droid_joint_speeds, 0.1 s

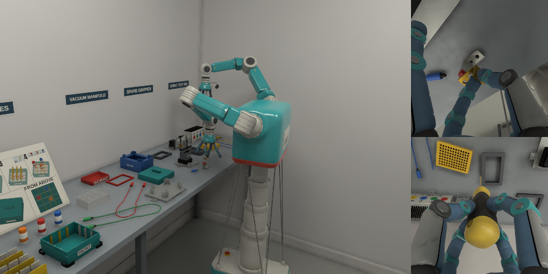R joints 142 57 -132 88 -39 78 170, 470 -257 1212, 1 -1 -100, 75 66 0, 23, tips 0 -15 123, 20 0 122, 0 21 122, -18 0 122. L joints 110 21 -104 108 -79 59 5, 326 8 936, 1 6 -100, -11 -99 -6, 0, tips 0 6 123, 76 0 122, 0 -6 123, -85 0 117. Torso joints 478. Base. Camera -329 1670 1549, 36 -89 -27, -92 -39 4

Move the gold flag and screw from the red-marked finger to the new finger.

[-0.01, 0.00, 0.00, 0.02, -0.01, -0.03, 0.01, 0.94, 0.000, 0.000, 0.000, 0.000, 0.000, 0.000, 0.000, 0.000, 0.000, 0.000, 0.000, 0.000, 0.31, 0.33, 0.12, -0.04, 0.38, 0.10, -0.39, 1.00, 0.000, 0.000, 0.000, 0.000, 0.000, 0.000, 0.000, 0.000, 0.000, 0.000, 0.000, 0.000, 0.010, 0.000, 0.000, 0.00]
